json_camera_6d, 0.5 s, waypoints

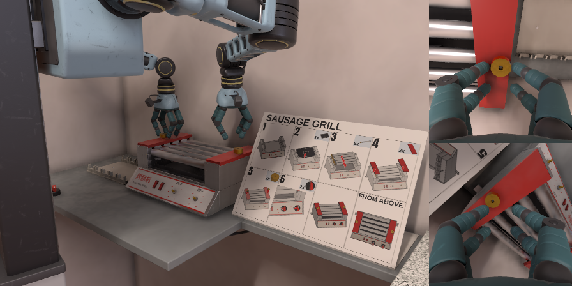R 51 -31 1101, 2 93 36, -98 8 -16, 31, tips 19 -23 131, 19 24 131, -19 23 131, -19 -23 131. L -163 -37 1319, 0 97 24, -79 -15 59, 31, tips 18 23 131, 19 -23 131, -19 -23 131, -19 23 131. Base. Camera 445, -1 -97 -24
{"right": {"position": [0.051, -0.031, 1.101], "rotation": [0.176, 0.354, -0.918, -0.984, 0.084, -0.157], "gripper": 0.031, "thumb": [0.019, -0.023, 0.131], "index": [0.019, 0.024, 0.131], "middle": [-0.019, 0.023, 0.131], "ring": [-0.019, -0.023, 0.131]}, "left": {"position": [-0.163, -0.037, 1.319], "rotation": [-0.610, 0.194, -0.768, -0.792, -0.147, 0.592], "gripper": 0.031, "thumb": [0.018, 0.023, 0.131], "index": [0.019, -0.023, 0.131], "middle": [-0.019, -0.023, 0.131], "ring": [-0.019, 0.023, 0.131]}, "base": [0.000, 0.000, 0.000]}

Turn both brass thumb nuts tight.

{"right": {"position": [0.053, -0.001, 1.109], "rotation": [0.842, 0.123, -0.525, -0.539, 0.212, -0.816], "gripper": 0.031, "thumb": [0.019, -0.023, 0.131], "index": [0.019, 0.024, 0.131], "middle": [-0.019, 0.024, 0.131], "ring": [-0.019, -0.023, 0.131]}, "left": {"position": [-0.163, -0.037, 1.319], "rotation": [-0.610, 0.193, -0.768, -0.792, -0.147, 0.593], "gripper": 0.031, "thumb": [0.018, 0.023, 0.131], "index": [0.019, -0.023, 0.131], "middle": [-0.019, -0.023, 0.131], "ring": [-0.019, 0.023, 0.131]}, "base": [0.000, 0.000, 0.000]}
